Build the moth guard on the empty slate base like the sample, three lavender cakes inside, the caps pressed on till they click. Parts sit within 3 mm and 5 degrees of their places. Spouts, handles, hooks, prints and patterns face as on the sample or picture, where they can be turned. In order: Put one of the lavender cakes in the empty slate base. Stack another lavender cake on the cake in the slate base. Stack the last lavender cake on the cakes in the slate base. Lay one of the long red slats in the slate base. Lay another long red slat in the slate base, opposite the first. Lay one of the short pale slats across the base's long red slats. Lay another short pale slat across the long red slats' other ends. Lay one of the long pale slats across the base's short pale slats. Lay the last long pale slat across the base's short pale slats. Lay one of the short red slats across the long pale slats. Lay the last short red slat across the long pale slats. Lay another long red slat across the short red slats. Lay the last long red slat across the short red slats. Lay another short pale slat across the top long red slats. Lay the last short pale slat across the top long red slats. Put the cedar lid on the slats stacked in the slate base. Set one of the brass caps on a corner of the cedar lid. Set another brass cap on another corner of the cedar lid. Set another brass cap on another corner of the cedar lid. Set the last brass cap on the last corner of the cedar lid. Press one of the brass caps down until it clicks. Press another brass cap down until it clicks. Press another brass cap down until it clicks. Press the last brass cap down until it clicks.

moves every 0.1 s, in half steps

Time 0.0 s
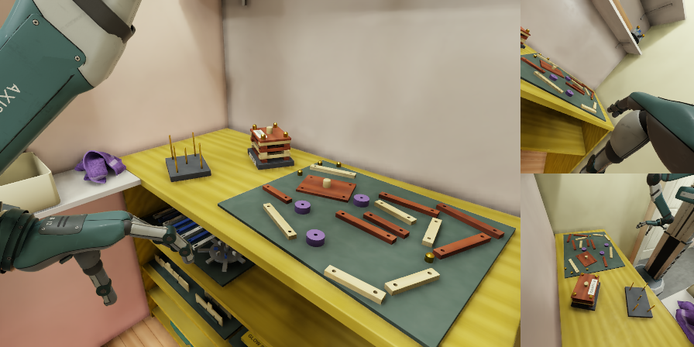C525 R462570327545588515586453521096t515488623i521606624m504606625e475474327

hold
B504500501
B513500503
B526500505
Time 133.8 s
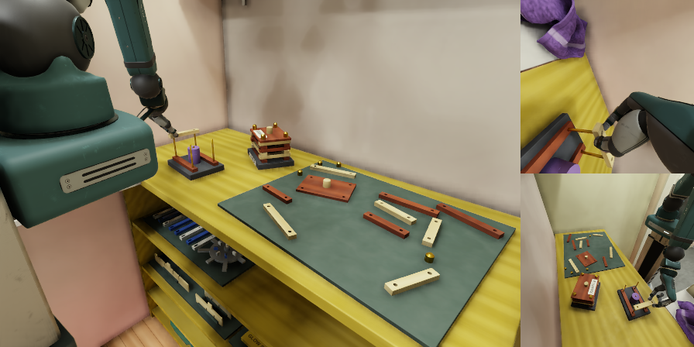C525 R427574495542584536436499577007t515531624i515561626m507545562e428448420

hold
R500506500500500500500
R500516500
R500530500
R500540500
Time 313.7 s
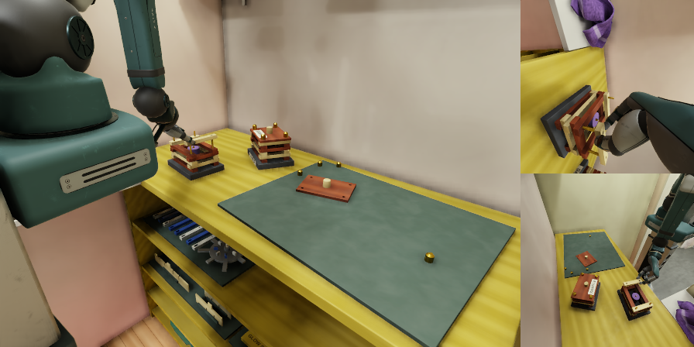C525 R445574472555569547435501576006t515533624i515563626m507544563e437446418

R500510500
R500506500
R500504500
hold
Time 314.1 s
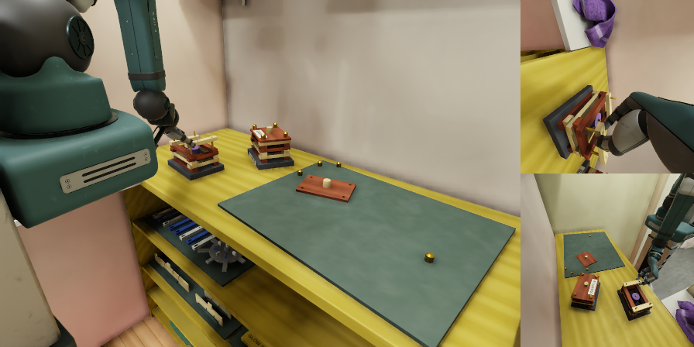C525 R445575472555569547435501576006t515533624i515563626m507544563e437448419

R500500500
hold
hold
R500506500497500501500
R500512500
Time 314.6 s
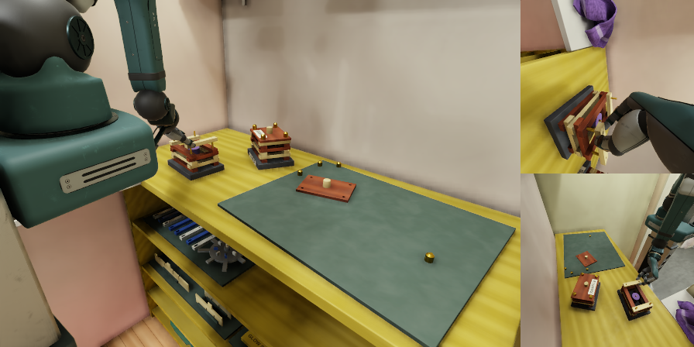C525 R445576472555570546435501576006t515533624i515563626m507544563e437448420

R500520500497500501500
R500524500
R500520500
R500514500
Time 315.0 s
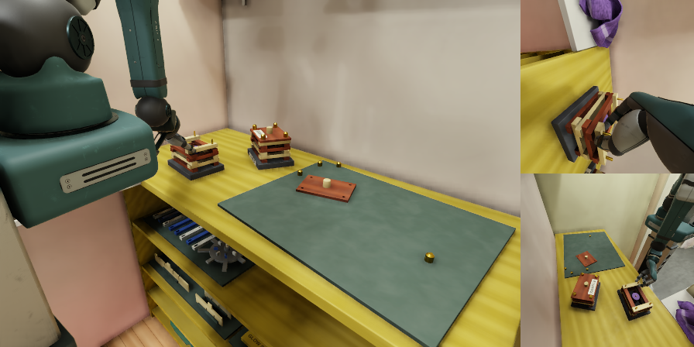C525 R445580472555571545435502576006t515533624i515563626m507544563e437451422

hold
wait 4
Rt501504499i501495499
Rt500501500i500499500
Rt500498500i500502500
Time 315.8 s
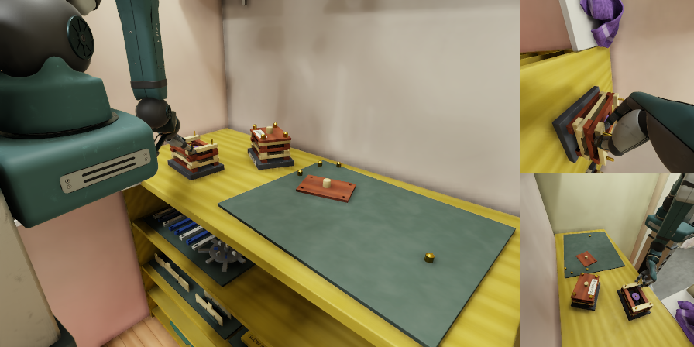C525 R445581472555571545435502576007t515532624i515563626m507544563e437452423

Rt500496500i500504500
Rt500491500i500509500m500500502
Rt500491500i500507500m500499505
Rt500494500i500504500m500500506
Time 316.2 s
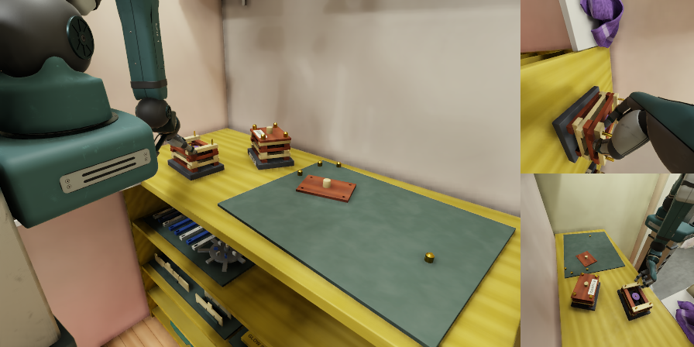C525 R445581472555571545435502576015t515527625i515569626m507544564e437452423

Rm500500506
Rm499500506
hold
hold
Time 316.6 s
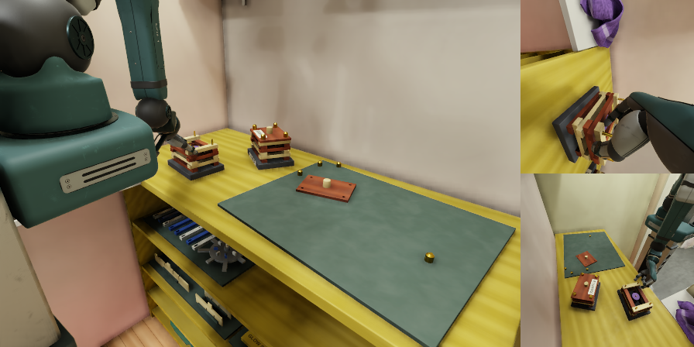C525 R445581472555571545435502576020t515522625i515571626m506544573e437452423

Rm500500502
R498492499
R495478496
R491454490498498499500
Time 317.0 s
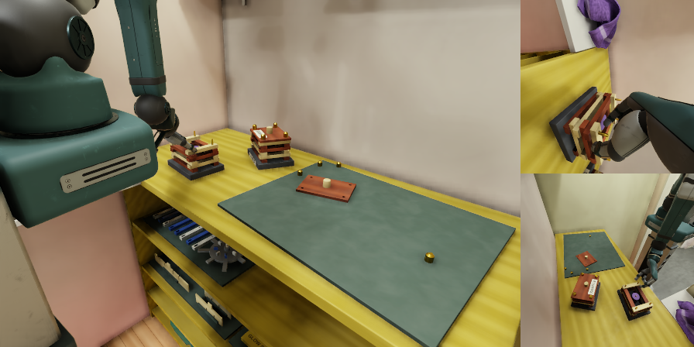C525 R444578472554571545435502576020t515522625i515571626m506543574e437450422

R489432485497498501500
R507436483498506506500
R540462486494518510500
R568488490490528515500t500498500i500502500
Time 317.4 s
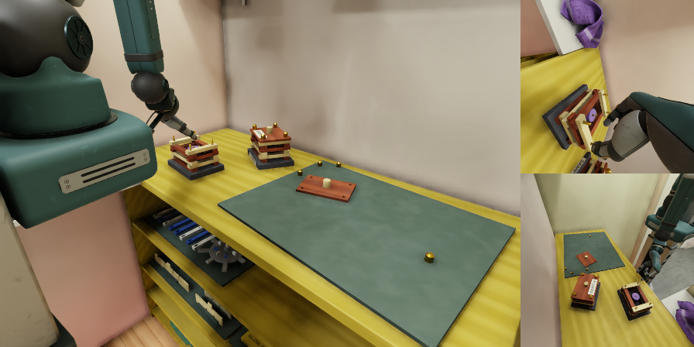C525 R449567468554575538441501581020t515522625i515571626m506543574e438438411

R581500491489532517500
R582506489492534516500
R580506488492534516500
R581508491492534516500
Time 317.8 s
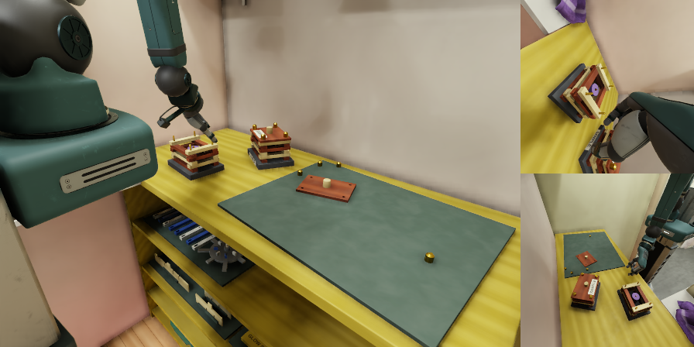C525 R465569466551584520462501593023t515521625i515573626m506544574e446437408

R582510489492532516500
R582512489493534517500
R582514487493534517500
R582514487494532515500
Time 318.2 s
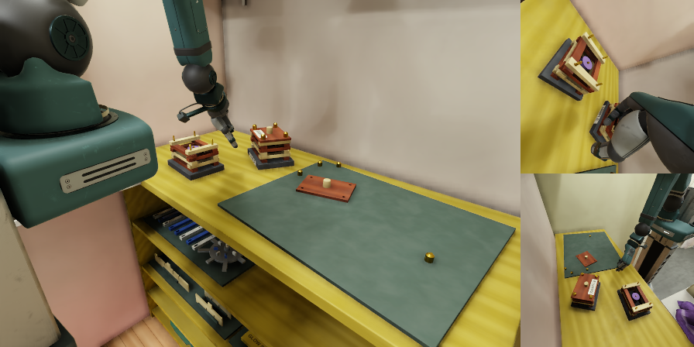C525 R482572463543590503486503599023t515521625i515573626m506544574e455438407

R582514487494532515500
R584514488496534516500
R584516488495534517500
R585516486495534517500
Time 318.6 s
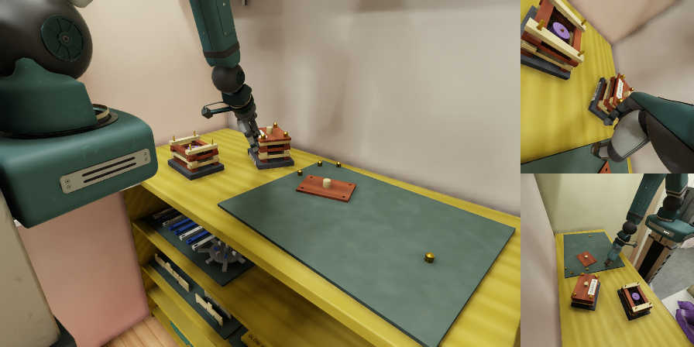C525 R498575461530595490510507599023t515521625i515573626m506544574e464441406

R585516486496534516500
R586514484496534516500
R586516484496534516500
R588516485497534514500
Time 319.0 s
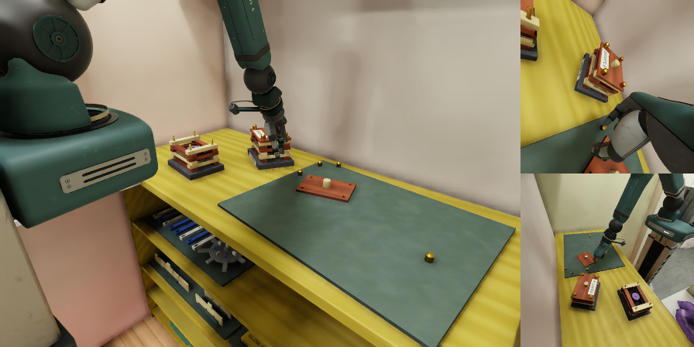C525 R514578459517597482531512594023t515521625i515573626m506544574e473446405

R588516485497534514500
R588516485498534516500
R590516484498534516500
R591518482499534514500
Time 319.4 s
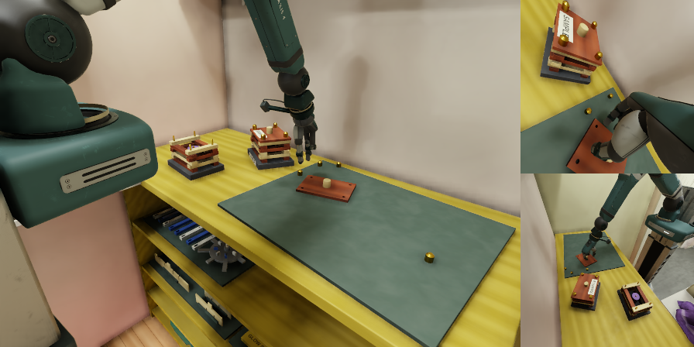C525 R534582456497597477554521581023t515521625i515573626m506544574e483454404

R591518482499534514500
R591518482499532514500
R593518483497532514500
R586518482497530514500
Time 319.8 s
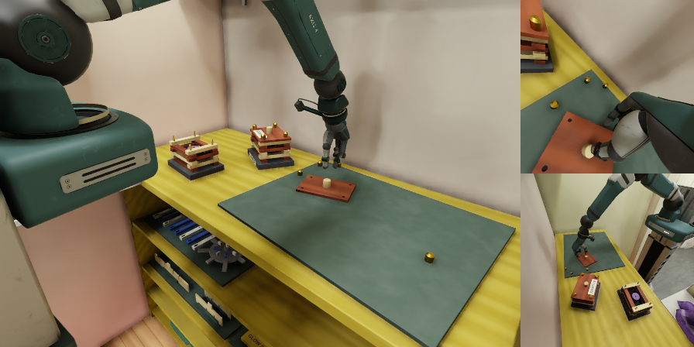C525 R552586453481596477569529566023t515521625i515573626m506544574e493466402

R572514485497526512500
R554510489499520508500
R535506492500514504500
R519504495
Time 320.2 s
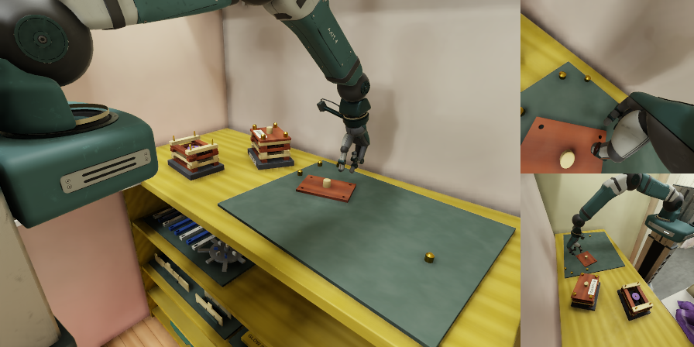C525 R562588451472594479575534556023t515521625i515573626m506544574e499476401

R508502497500502500500
R503500499
hold
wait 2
R502514501
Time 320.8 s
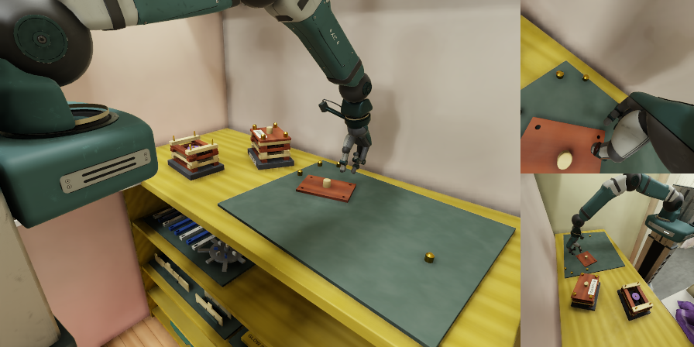C525 R563589451472594480576534555023t515521625i515573626m506544574e500477400

R501528503
R500536500
R498530499
R496518494
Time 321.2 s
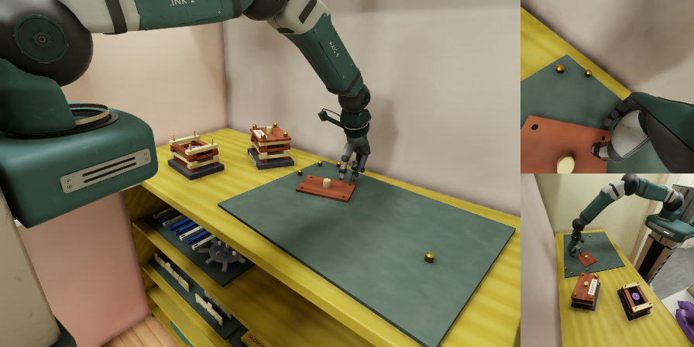C525 R563595451472594480576535555023t515521625i515573626m506544574e501482401

R492508486500502500500
R493502469500504500500
R490500455500506500500
R484498447500506500500
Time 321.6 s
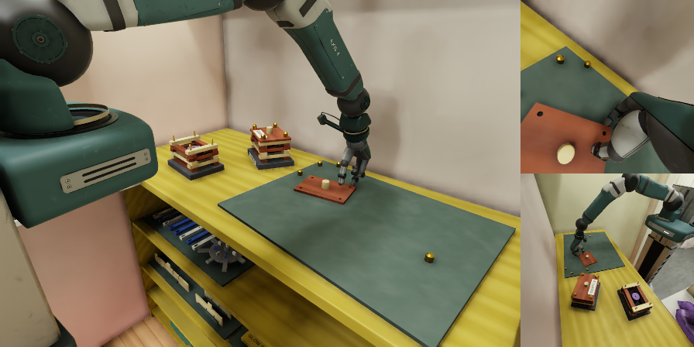C525 R561596444472594481578534553023t515521625i515573626m506544574e501479399

R481498443500506500500
R479500444500506500500
R474500447500506500500
R468500449500506500500
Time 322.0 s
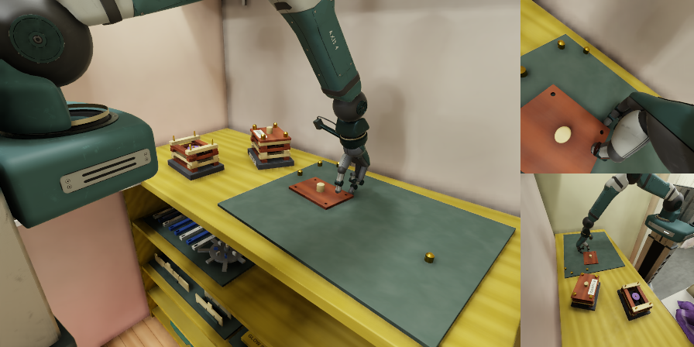C525 R557596434471594482580534550023t515521625i515574626m506544574e501470394

R465500452500504500500
R461500457499504502500
R457500462
R452500464
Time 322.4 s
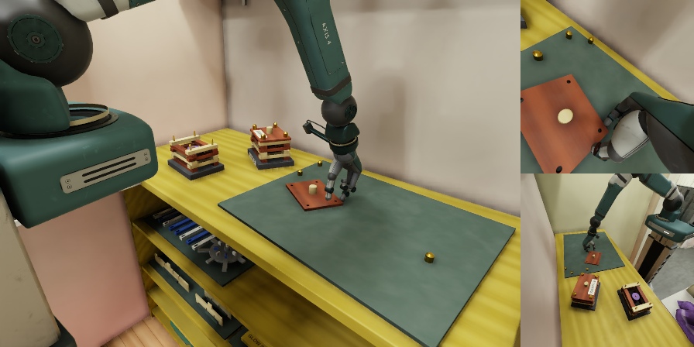C525 R547596423471594483581534547023t515521625i515574626m506544574e500464391

R452500468500500500500
R454500475
R458500481
R471500486
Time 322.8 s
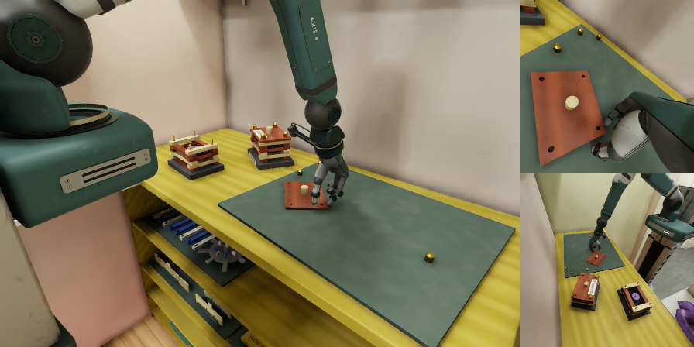C525 R538596418471594483581534547023t515521625i515574626m506544574e497458390

R482496491
R492474499500498500500
R495454513501496496500
R483462545507490488500
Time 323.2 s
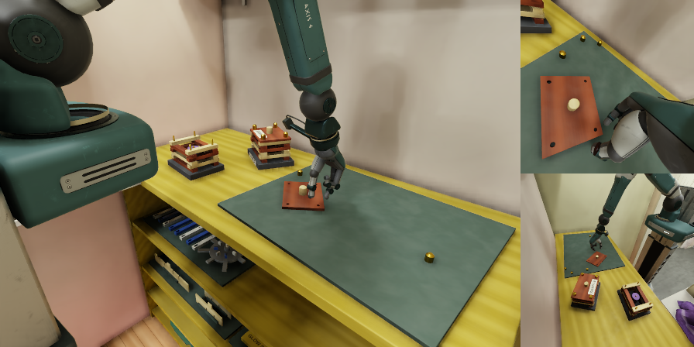C525 R536591418472595483581533549023t515521625i515574626m506544574e495453389

R472482573512484481500
R470494576512482481500
R475498565510484485500
R482500547509490488500
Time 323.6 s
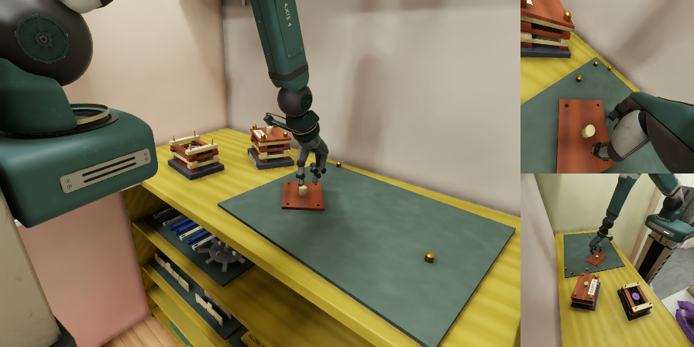C525 R531588434487599489577517561023t515521625i515574626m506544574e489452395

R487502527507494494500
R494500515
R498500506
R499500502500500500500
hold
